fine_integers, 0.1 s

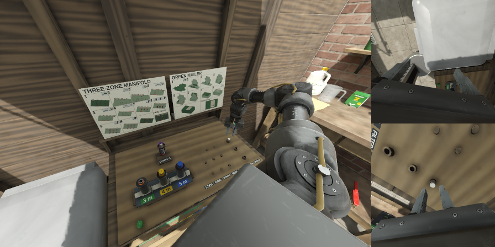R 373 -687 99, -1 1 -100, 83 56 0, 31. L 440 354 346, 0 0 -100, 80 -60 0, 110. Base. Camera 115 -57 694, 58 -51 -64, -66 -75 0
37340,-68716,9885,-14638,-27676,-43,3095,44046,35374,34613,28081,14012,20,11000,0,0,0

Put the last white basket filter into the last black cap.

37350,-69192,9244,-14655,-27714,34,3095,44055,35429,34587,28081,14013,15,11000,-1,0,-1
